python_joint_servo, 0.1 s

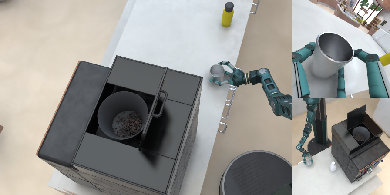R joints 19 22 44 78 -79 -10, 617 30 60, 86 39 -33, 41 -91 1, 80, tips 0 -77 150, 28 16 153, -30 17 152. Torso joints 811. Camera -115 652 1828, 40 -10 -91, -44 -89 -10
arm.servo_j([0.326, 0.386, 0.773, 1.369, -1.382, -0.168])
arm.gripper.move(0.080)
arm.move_thumb(0.000, -0.077, 0.150)
arm.move_index(0.028, 0.016, 0.153)
arm.move_middle(-0.030, 0.017, 0.152)
torso.move(0.811)

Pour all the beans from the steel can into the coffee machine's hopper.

arm.servo_j([0.329, 0.348, 0.907, 1.353, -1.404, -0.074])
arm.gripper.move(0.110)
arm.move_thumb(0.000, -0.081, 0.152)
arm.move_index(0.049, 0.028, 0.153)
arm.move_middle(-0.055, 0.031, 0.152)
